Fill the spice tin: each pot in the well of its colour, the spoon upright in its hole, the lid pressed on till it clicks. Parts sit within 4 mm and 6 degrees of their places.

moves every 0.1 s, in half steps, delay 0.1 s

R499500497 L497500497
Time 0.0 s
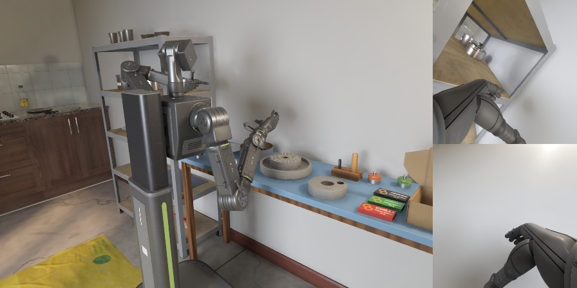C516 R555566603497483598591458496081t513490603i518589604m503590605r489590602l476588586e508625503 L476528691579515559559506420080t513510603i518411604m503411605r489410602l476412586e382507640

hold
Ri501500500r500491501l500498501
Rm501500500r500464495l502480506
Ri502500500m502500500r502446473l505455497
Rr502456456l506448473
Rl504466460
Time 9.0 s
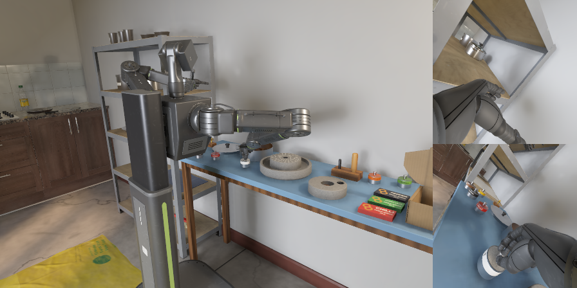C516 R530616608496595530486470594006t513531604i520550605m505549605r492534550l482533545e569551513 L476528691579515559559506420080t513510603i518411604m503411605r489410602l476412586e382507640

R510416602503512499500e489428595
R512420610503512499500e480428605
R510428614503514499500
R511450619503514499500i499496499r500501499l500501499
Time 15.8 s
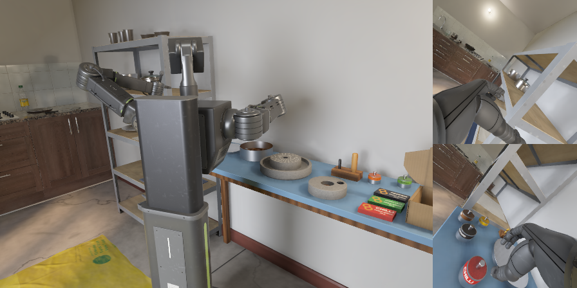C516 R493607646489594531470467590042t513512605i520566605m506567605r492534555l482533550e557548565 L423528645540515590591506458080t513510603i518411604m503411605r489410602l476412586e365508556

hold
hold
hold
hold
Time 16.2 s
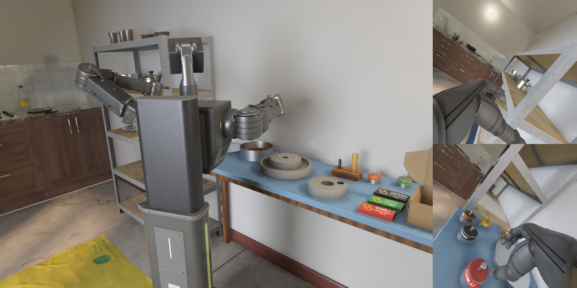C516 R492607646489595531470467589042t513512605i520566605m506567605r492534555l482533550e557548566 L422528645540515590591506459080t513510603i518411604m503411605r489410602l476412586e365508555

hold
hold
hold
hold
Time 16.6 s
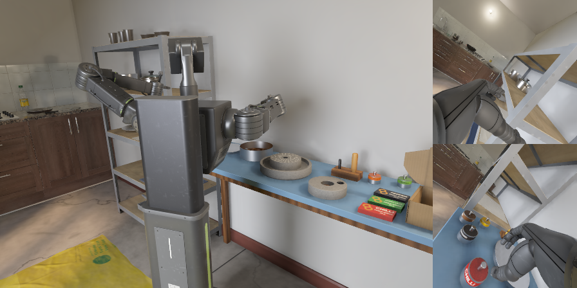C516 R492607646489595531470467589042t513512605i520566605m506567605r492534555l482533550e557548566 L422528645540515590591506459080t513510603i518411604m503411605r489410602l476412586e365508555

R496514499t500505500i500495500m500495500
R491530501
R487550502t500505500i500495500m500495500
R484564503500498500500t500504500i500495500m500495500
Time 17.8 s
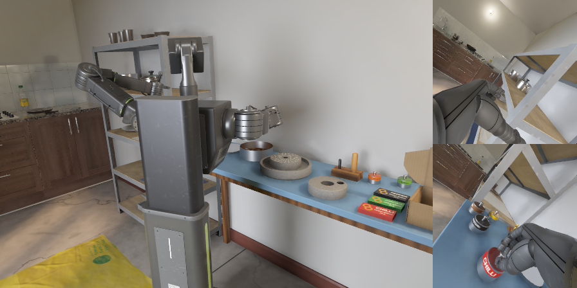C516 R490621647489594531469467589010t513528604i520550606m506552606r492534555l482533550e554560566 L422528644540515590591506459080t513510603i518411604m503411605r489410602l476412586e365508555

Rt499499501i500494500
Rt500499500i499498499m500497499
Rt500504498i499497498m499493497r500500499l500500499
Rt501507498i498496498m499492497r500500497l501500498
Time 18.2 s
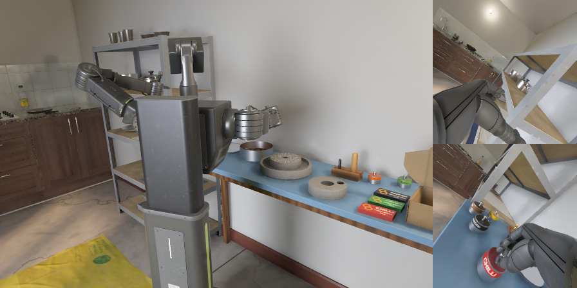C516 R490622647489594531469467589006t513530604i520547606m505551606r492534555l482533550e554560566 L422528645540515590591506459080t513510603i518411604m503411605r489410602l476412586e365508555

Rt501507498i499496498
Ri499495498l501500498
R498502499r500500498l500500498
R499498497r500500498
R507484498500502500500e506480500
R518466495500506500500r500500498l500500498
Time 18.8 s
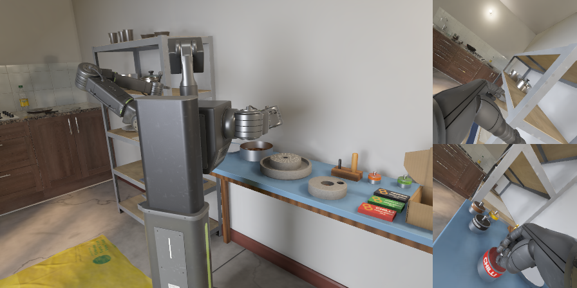C516 R490622647489595531469467589005t513531603i520546605m505550605r492534551l482533547e554560566 L422528645540515590591506459080t513510603i518411604m503411605r489410602l476412586e365508555

R544442493501512498500
R570426490501518498500
R593418489500524500500t500508497i499497499r500500498l500501498
R607418487500528500500e565438460
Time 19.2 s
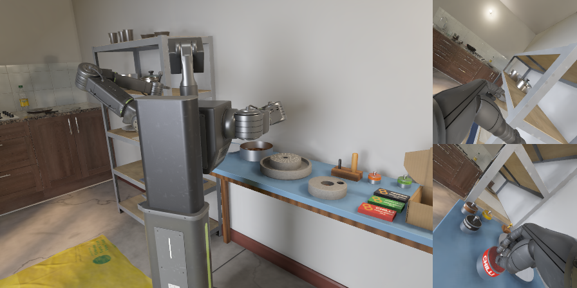C516 R498613646492594532475467591005t514530604i520545605m505549605r492534550l482533545e562552563 L422528645540515590591506459080t513510603i518411604m503411605r489410602l476412586e365508555

R618426484500530500500e567442452
R624438484498530499500t499508498r499501499l500501499e564450449
R631454484498530499500e563464444
R637468484498528499500e562476442
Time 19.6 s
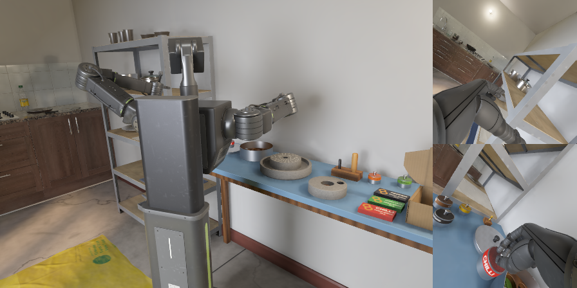C516 R514602645496594533488467594005t514530604i520546605m505549605r492534548l482534543e570545558 L422528645540515590591506459080t513510603i518411604m503411605r489410602l476412586e365508555

R639482483500526500500e558486443
R641492483501524498500t500508497r500501499l500501500e554490441
R637502484501522498500
R629508484501522498500
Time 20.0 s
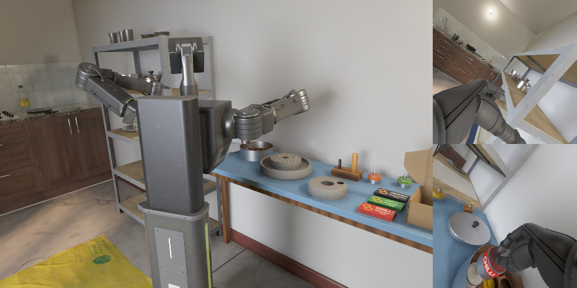C516 R537598643500595533502467595005t513530604i520546605m505549605r491535547l482535543e579542548 L422528645540515590591506459080t513510603i518411604m503411605r489410602l476412586e365508555

R607512487500522500500
R579516489500520500500
R550514493500516500500
R526512496
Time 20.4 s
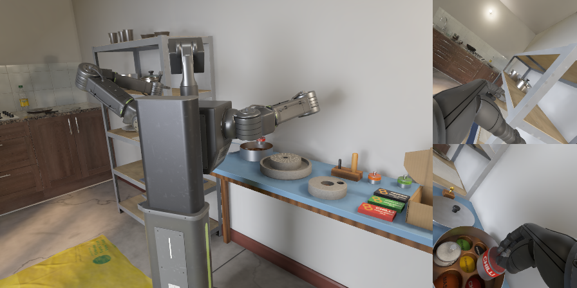C516 R556599641504594533513467594005t513530604i520546605m505549605r491536547l481535543e586543541 L422528645540515590591506459080t513510603i518411604m503411605r489410602l476412586e365508555

R511508497499506497500
hold
hold
hold
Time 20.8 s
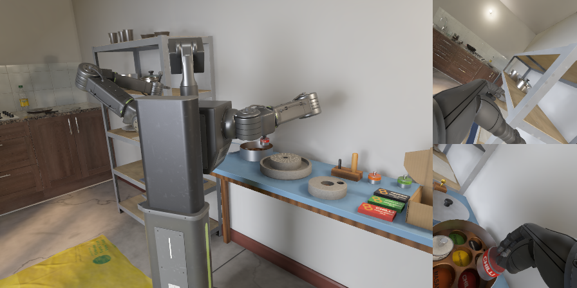C516 R560601640506595532517468593005t513530604i520546605m505549605r491536547l481535543e586544540 L422528645540515590591506459080t513510603i518411604m503411605r489410602l476412586e365508555

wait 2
R494500498
R494498500
hold
R494500500
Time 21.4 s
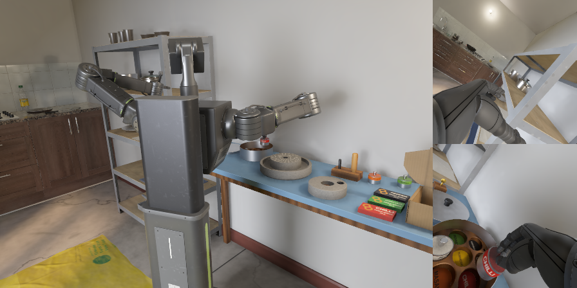C516 R560601640506595532517468593005t513530604i520546605m505549605r491536547l481535543e586544541 L422528645540515590591506459080t513510603i518411604m503411605r489410602l476412586e365508555

hold
hold
Rt499508497m500495498r500501500
hold
R496508499
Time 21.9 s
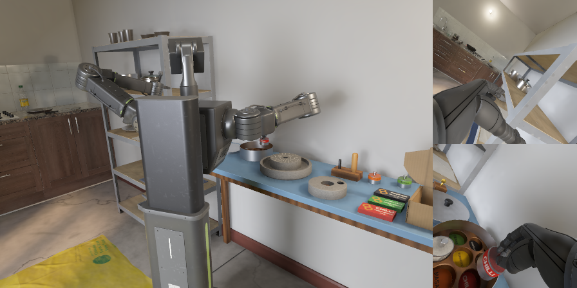C516 R559601641506595532517468593005t513530604i520546605m505549605r491536547l481535543e586544541 L422528645540515590591506459080t513510603i518411604m503411605r489410602l476412586e365508555

R496522499497500497500
R496544499493500496500e488512519
R496564499490500493500
R496572499490500493500
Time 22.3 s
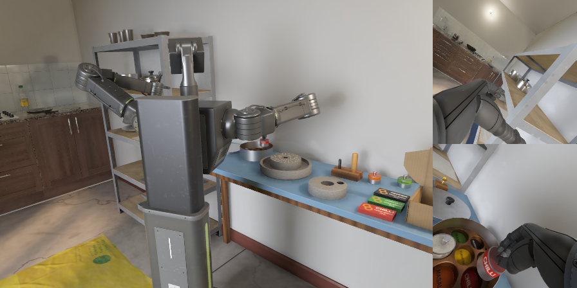C516 R559604641507595530517469593005t513530603i520545605m505549605r492536547l481535543e585545542 L422528645540515590591506459080t513510603i518411604m503411605r489410602l476412586e365508555

R496572499
R496562499
R497554497
R497540497
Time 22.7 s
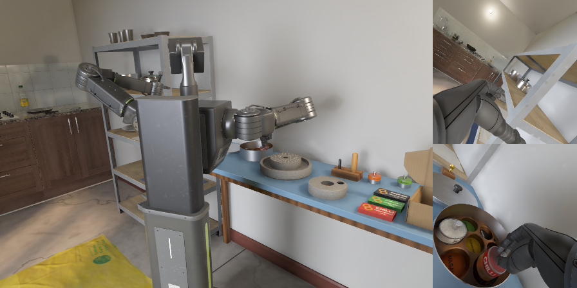C516 R559615641510596526516473595005t513530603i520545605m505549605r492536547l481535543e583550545 L422528645540515590591506459080t513510603i518411604m503411605r489410602l476412586e365508555

R496530499
R496518499
hold
hold
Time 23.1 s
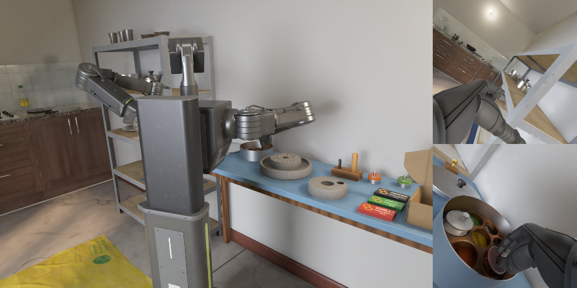C516 R559620641510596526516473595005t513530603i520545605m505549605r492536547l481535543e583554546 L422528645540515590591506459080t513510603i518411604m503411605r489410602l476412586e365508555

hold
Rt500505499i499498500m500496499
Rt500501500i500499500m500499500
R499500497t500499500i500501500m500501500
R499498497t500498500
R498496499t500498500i500502500m500502500
R498490499t500497500i500503500m500503500e499490502
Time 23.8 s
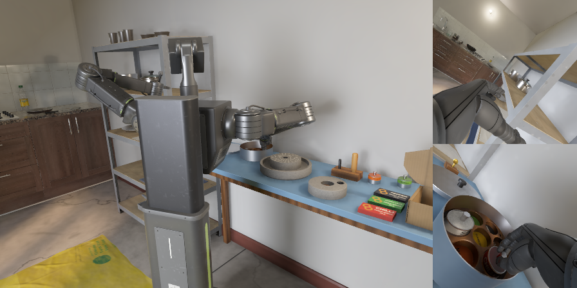C516 R559621641510596526516473595008t512529604i520547605m505551606r492536547l481535543e583554545 L422528645540515590591506459080t513510603i518411604m503411605r489410602l476412586e365508555

R496476499t500492500i500510499m500507499r500500501l500500501e499478504
R499458496t500488500i500514500m500510499r500498505l501498504
R508430488500504500500t500491500r500499503l500499503
R520408477500508500500t500495500r500498505l501498504
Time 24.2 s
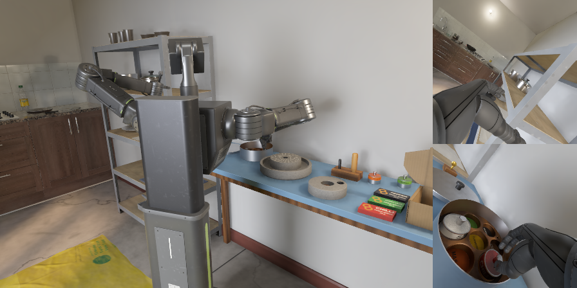C516 R559616640510596526516472595026t512520604i520558605m505559605r492535550l482534545e583551545 L422528645540515590591506459080t513510603i518411604m503411605r489410602l476412586e365508555

R534390465502514501500t500498501r500500503l500500502
R548384452502518501500e531436442
R563396438502520501500r500500502l500500501
R578414426502520501500l500500501
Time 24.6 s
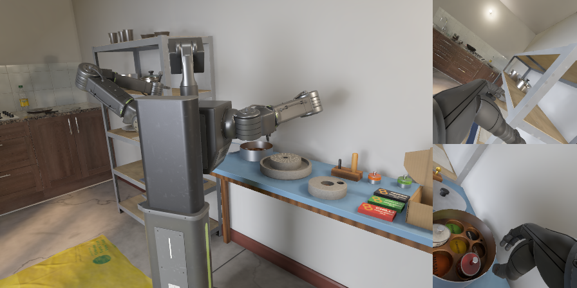C516 R565599635512596526523471593033t512516605i520562605m505562605r492535553l482534548e587542539 L422528645540515590591506459080t513510603i518411604m503411605r489410602l476412586e365508555

R590440413500518500500l500500501
R600460408500518500500r500500501l500500501e542492394
R606480403500518500500e539506389
R606492401502518501500r500499501e533516387
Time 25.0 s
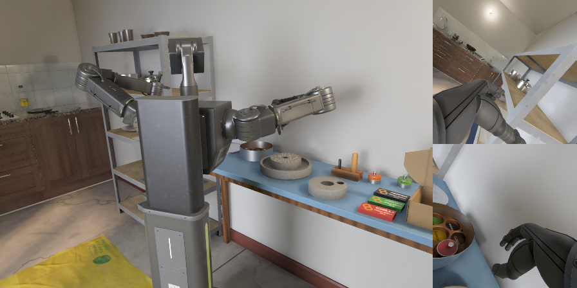C516 R582589620515595526534471589033t512516605i520562605m505562605r492534555l482534549e595537519 L422528645540515590591506459080t513510603i518411604m503411605r489410602l476412586e365508555

R607500399502518501500e527524387
R607500399502516501500e519526385
R605502399500516500500l501499501
R604502401500516500500
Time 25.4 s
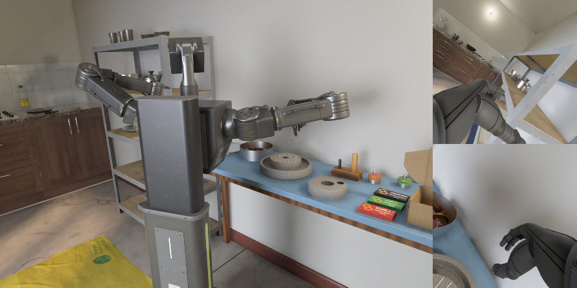C516 R598589607516595526541470586033t512516605i520562605m505562605r492533556l482534549e599540505 L422528645540515590591506459080t513510603i518411604m503411605r489410602l476412586e365508555

R604502401500518500500
R606500401502518501500
R606500401502518501500
R606500401502518501500
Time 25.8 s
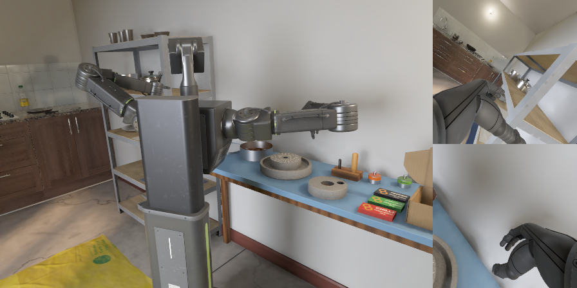C516 R615589591518595525549469582033t512516605i520562605m505562605r492533556l482533550e599546487 L422528645540515590591506459080t513510603i518411604m503411605r489410602l476412586e365508555

R604500401501518498500
R606502401501518498500
R604502401500518500500
R606504401502516501500
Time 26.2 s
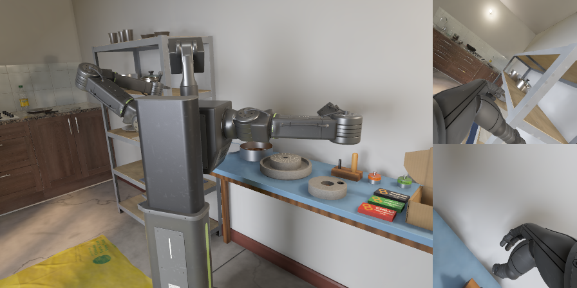C516 R635589574520595524557469576033t512516605i520562605m505562605r492533556l482533550e596553471 L422528645540515590591506459080t513510603i518411604m503411605r489410602l476412586e365508555

R604510401502516501500e482526463
R604522403503516499500e485524468
R596542408503520499500e489520480
R587566416501520498500e495510490
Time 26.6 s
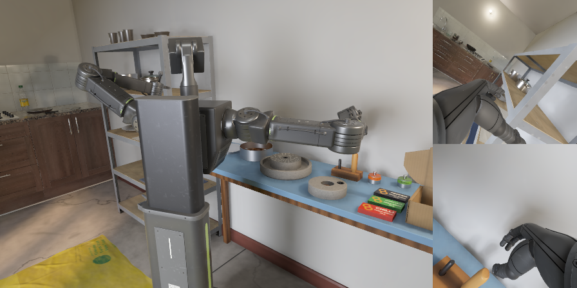C516 R650591560522595523563468571033t512516605i520562605m505562605r492533556l482533550e593557465 L422528645540515590591506459080t513510603i518411604m503411605r489410602l476412586e365508555

R572588430500520500500
R555602446500516500500
R537594461502514501500
R523578474503512499500e514482523
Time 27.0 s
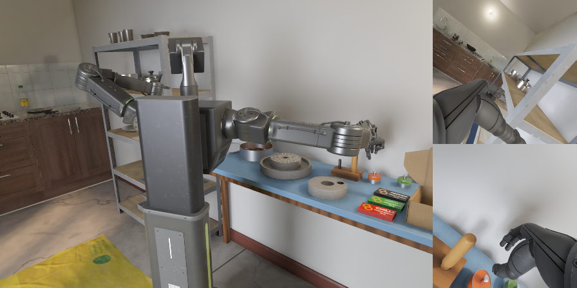C516 R662604550523595521570468564033t512516605i520562605m505562605r492533556l482533550e592558464 L422528645540515590591506459080t513510603i518411604m503411605r489410602l476412586e365508555

R511554485
R502534492500506500500
R497518497
hold
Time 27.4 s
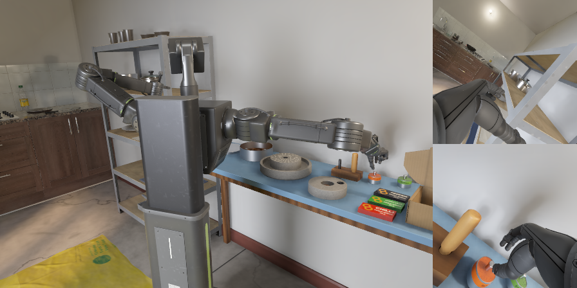C516 R665613547525595521573468560033t512516605i520562605m505562605r492533556l482533550e593556466 L422528645540515590591506459080t513510603i518411604m503411605r489410602l476412586e365508555

hold
R496500499
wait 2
R498512499t500506500i500495500m501496500
R496526499501500498500
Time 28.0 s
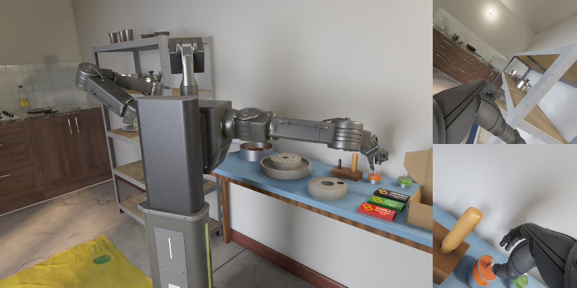C516 R665614547525595521573468560033t512516605i520562605m505562605r492533556l482533550e594556466 L422528645540515590591506459080t513510603i518411604m503411605r489410602l476412586e365508555

R496538499t500506500i500495500m500496500
R496542499t500505500i500495500m500495500
R496536499t500505500i500495500
R496526499t500505500i500495500m500495500
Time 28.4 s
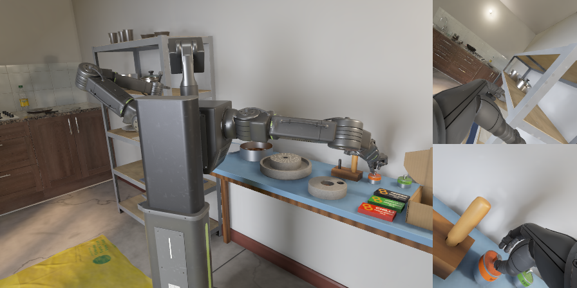C516 R665620547525594521573467560020t512524605i520555605m505557605r492533556l482533550e594556468 L422528645540515590591506459080t513510603i518411604m503411605r489410602l476412586e365508555

R496514499t500505500i500495500m500495500
Rt500504500i500495500m500495500
Rt501497500i500495500m500495500
Ri500494500m499500500
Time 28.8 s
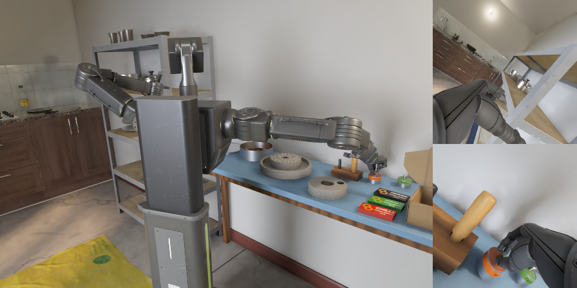C516 R665621547525594521573467560007t512531604i520549606m506552606r492533556l482533550e595556469 L422528645540515590591506459080t513510603i518411604m503411605r489410602l476412586e365508555

Rt501502499i499498499m500498499
Rt501507498i499497498m500496498r500500498l500500498
Rt501509498m500495498
Ri499496498r500500497l501500498
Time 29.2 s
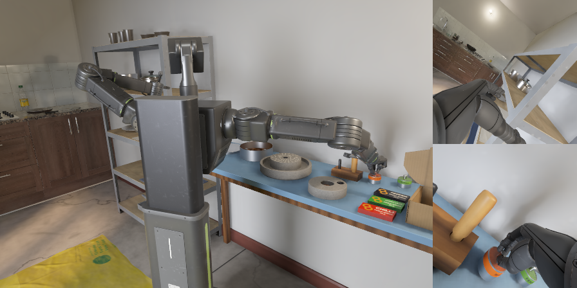C516 R665622547525595521573467560006t512532603i520548605m505552605r492533555l482533549e595556470 L422528645540515590591506459080t513510603i518411604m503411605r489410602l476412586e365508555

R498500499m500494497l501500498
R498496499r500500498
R499482497r500500498l500500498
R499462497498498499500
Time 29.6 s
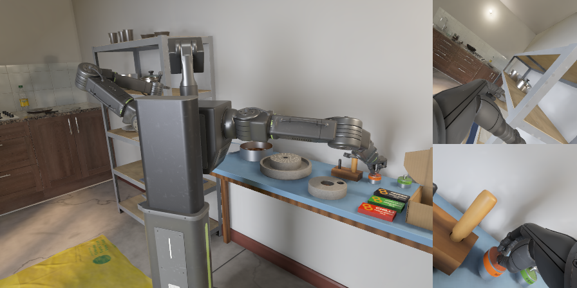C516 R665622547525595521573467560005t512532603i520548605m506551605r492533552l483533547e595556470 L422528645540515590591506459080t513510603i518411604m503411605r489410602l476412586e365508555

R497426497500492500500r500500498l500500498e495490482
R496396499501484498500e493486477
R497372497501478498500m499495498r500500498l500501498
R496360499501474498500
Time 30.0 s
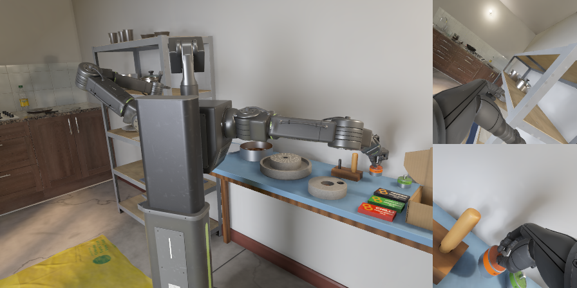C516 R665610547524595522570467563005t513531604i520547605m506551605r492533550l482533545e594555466 L422528645540515590591506459080t513510603i518411604m503411605r489410602l476412586e365507555

R496354499500474500500
R491354501500472500500r500501499l500501499
R480358511500470500500
R461368524500468500500
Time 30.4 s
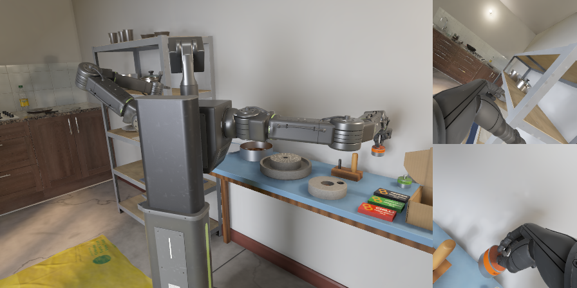C516 R665588547521595524561468572005t513532604i520547605m505551605r492533549l482534543e592553462 L422528645540515590591506459080t513510603i518411604m503411605r489410602l476412586e365507556

R433396546500468500500
R411428564500468500500i499497499r499501499l500501499
R392462577500470500500
R384484583502472501500
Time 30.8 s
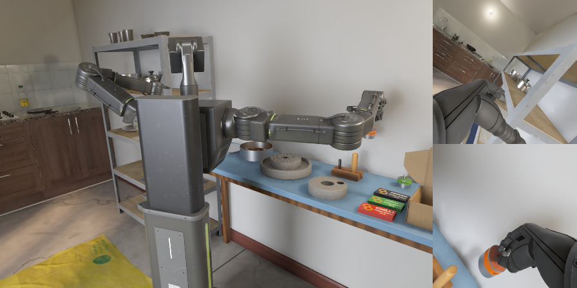C516 R655571554517595528547468582005t513532604i520547605m505551605r492534548l482535543e593552464 L422528645540515590591506459080t513510603i518411604m503411605r489410602l476412586e365507556

R381496586502472501500
R381500586502474501500t500508497r500501499
R380502588500474500500
R378502588500474500500
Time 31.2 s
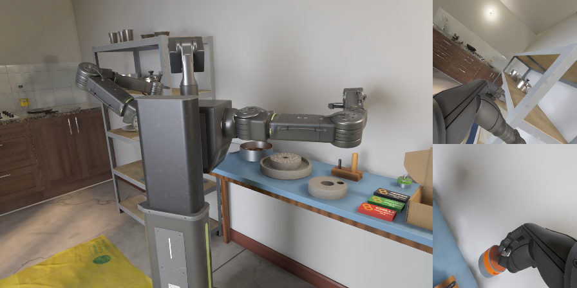C516 R637570568513594530535467588005t513532604i520548605m505551605r491535547l482535542e594551466 L422528645540515590591506459080t513510603i518411604m503411605r489410602l476412586e365507556

R378500588500474500500
R378500588502474501500
R381500586502474501500
R381500586502472501500t499507498r500501500
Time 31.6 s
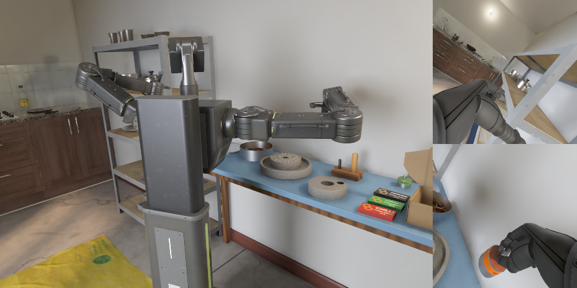C516 R618570582508594532522467592005t512532603i520548605m505551605r491535547l482535542e596550473 L422528645540515590591506459080t513510603i518411604m503411605r489410602l476412586e365507556

R381502586500472500500
R378500588499474502500
R380500588499474502500e511482593
R378500588500474500500e507480599
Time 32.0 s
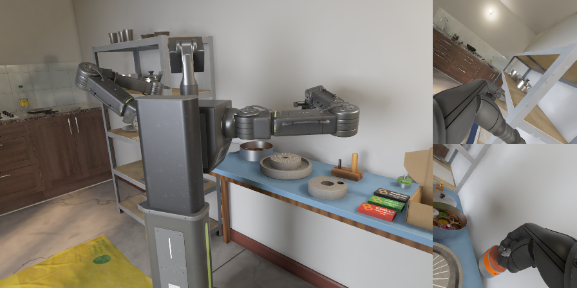C516 R599570597503595532508468594005t512532604i520547605m505551605r492536547l482535542e599548484 L422528645540515590591506459080t513510603i518411604m503411605r489410602l476412586e365507556

R381500586500474500500e502480601
R381500586502474501500e496484606
R381500586502474501500e491486608
R381500586502474501500e484486612
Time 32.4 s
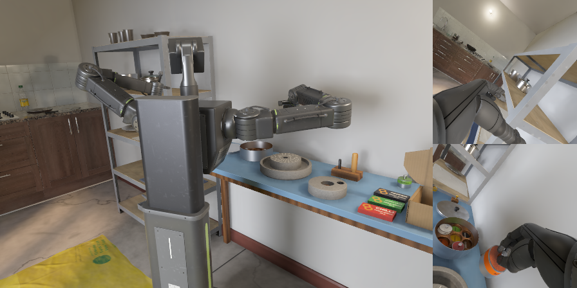C516 R578570613498595532493468594005t512532604i520547605m505551605r492536547l482535542e599544504 L422528645540515590591506459080t513510603i518411604m503411605r489410602l476412586e365508555

R379500586500474500500e477486612
R379502586500474500500e469486614
R381508586502472501500
R386524582502472501500
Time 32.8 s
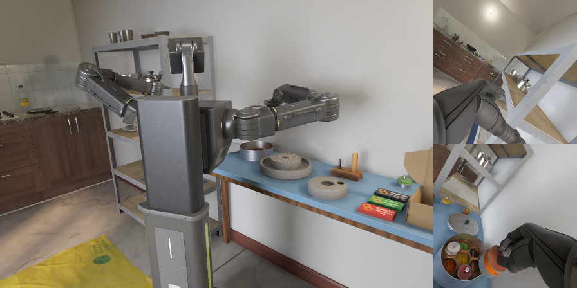C516 R559570627493595531479468592005t512532604i520547605m505551605r492536547l482535542e595542522 L422528645540515590591506459080t513510603i518411604m503411605r489410602l476412586e365508555

R405558569502470501500
R427592553502470501500
R455618530502470501500
R479628514503474499500e487570527
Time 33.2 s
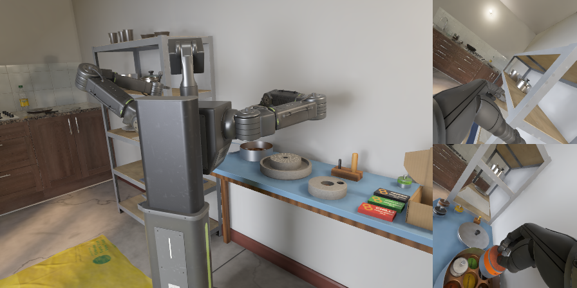C516 R547579636488595530466468588005t512532604i520547605m505551605r492536547l482535542e591545533 L422528645540515590591506459080t513510603i518411604m503411605r489410602l476412586e365508555

R492616504503478499500e491564516
R496592499503484499500e493552510
R497564497500490500500e494540506
R497540497500494500500e497524501
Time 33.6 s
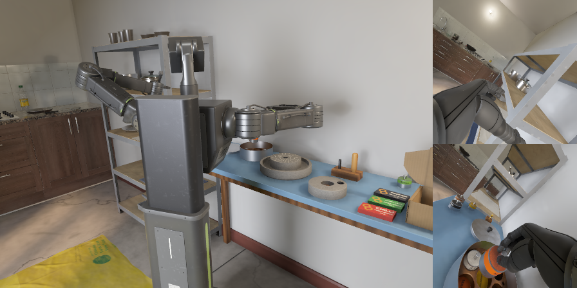C516 R545597637485594529455467583005t512532604i520547605m505551605r492536547l482535542e589554536 L422528645540515590591506459080t513510603i518411604m503411605r489410602l476412586e365507555

Re496516505
R497508497
hold
hold
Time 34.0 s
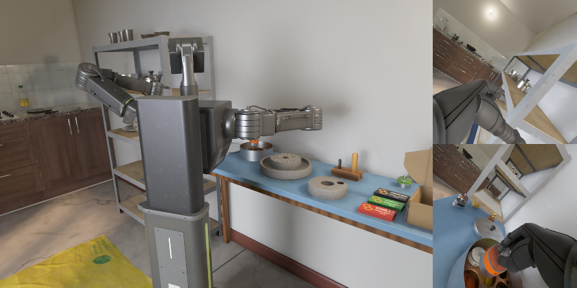C516 R545601637484594529454467582005t512532604i520547605m505551605r492536547l482535542e589557537 L422528645540515590591506459080t513510603i518411604m503411605r489410602l476412586e365508555

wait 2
R495506496495500496500
R494514494492500491500
R494530494485500487500
R492546491484500484500
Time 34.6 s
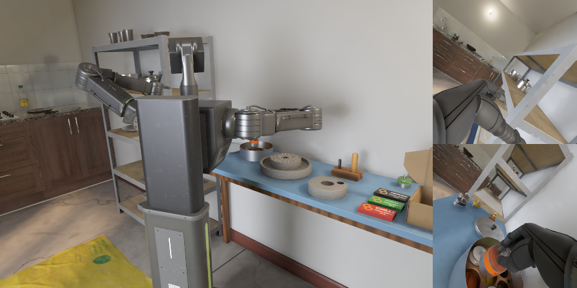C516 R545601637485595527453469583005t512532604i520547605m505551605r492536547l482535542e588557537 L422528645540515590591506459080t513510603i518411604m503411605r489410602l476412586e365507555

R494566494487500488500
R495578494
R497578497
R497566497e488532511
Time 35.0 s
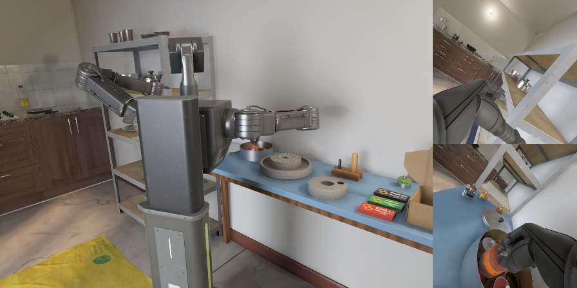C516 R545612636492598520451479585005t512532604i520547605m505551605r492536547l482535542e586560540 L422528645540515590591506459080t513510603i518411604m503411605r489410602l476412586e365507555

R497550497e491524510
R495534496e494514506
R495522496
hold
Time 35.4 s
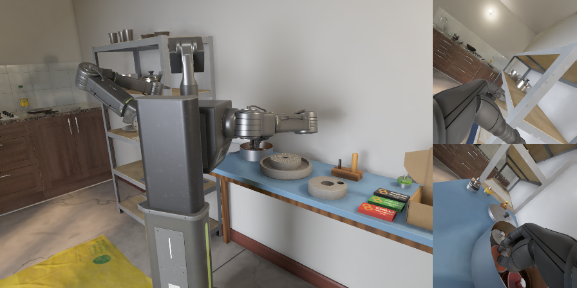C516 R545620636492598520451479585005t511532604i520547605m505551605r492536547l482535542e585562541 L422528645540515590591506459080t513510603i518411604m503411605r489410602l476412586e365508555

hold
hold
Rt500504499i500499500m500497499
R496500499t500499500i500499500m500499500
